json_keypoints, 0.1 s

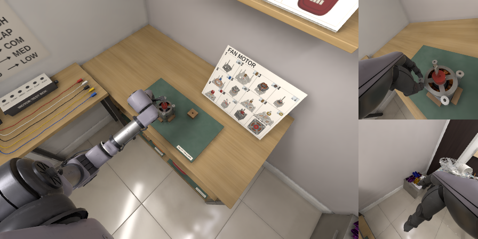R 403 -362 247, 31 13 -94, 39 -92 0, 96, tips 15 -12 123, 26 105 124, 5 106 125, -16 106 122, -40 102 103. L 448 447 102, 13 -16 -98, -50 -86 7, 1, tips 14 -35 124, 21 -59 124, 5 -43 69, -11 -40 61, -27 -38 55. Base. Head 43 63. Camera 206 43 833, 33 31 -89, 68 -73 0
{"right": {"points": [365.3, -378.6, 359.5, 380.3, -309.0, 246.9, 425.0, -416.0, 246.4], "thumb": [15.0, -12.0, 123.1], "index": [25.9, 105.4, 124.4], "middle": [5.0, 106.2, 125.3], "ring": [-16.1, 106.2, 121.7], "little": [-39.7, 102.0, 103.2]}, "left": {"points": [432.5, 466.4, 219.8, 442.7, 438.1, 103.2, 453.4, 456.6, 101.6], "thumb": [13.9, -34.5, 123.7], "index": [21.5, -58.5, 124.4], "middle": [5.0, -43.4, 68.5], "ring": [-11.4, -40.2, 61.0], "little": [-27.2, -37.8, 55.1]}, "base": [0.0, 0.0, 0.000], "head": [0.754, 1.101]}

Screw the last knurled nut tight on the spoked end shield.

{"right": {"points": [365.2, -378.0, 359.4, 380.3, -308.5, 246.7, 424.9, -415.6, 246.3]}, "left": {"points": [443.0, 473.5, 219.7, 440.4, 443.0, 103.2, 457.4, 454.2, 101.6], "thumb": [17.1, -49.3, 118.9], "index": [20.6, -45.1, 119.0], "middle": [5.0, -43.4, 65.5], "ring": [-11.4, -40.2, 58.9], "little": [-27.2, -38.8, 53.1]}}
